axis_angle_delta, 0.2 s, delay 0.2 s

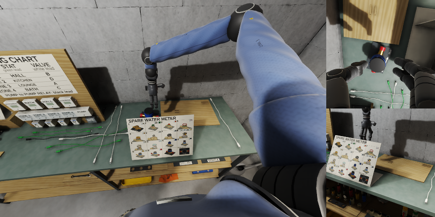R 790 -138 205, 0 0 -100, -99 14 0, 69, tips 0 -47 176, 15 45 178, -15 45 178. Base. Head -16 46. Camera 136 -28 825, 66 -19 -72, -28 -96 0

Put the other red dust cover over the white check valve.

done
